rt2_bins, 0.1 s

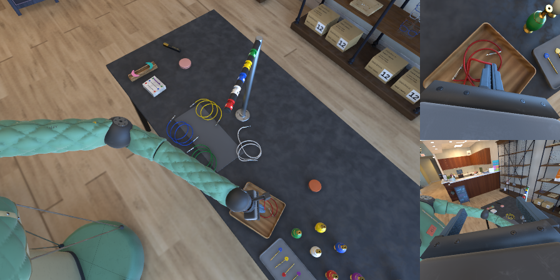R 448 -343 727, 38 92 -7, 92 -38 10, 110. L 904 -300 35, 49 -31 -81, -54 -84 0, 1. Camera 613 -362 1118, 23 38 -90, 86 -51 0

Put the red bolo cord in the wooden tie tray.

0 128 128 128 128 128 128 0 128 128 127 128 128 128 203
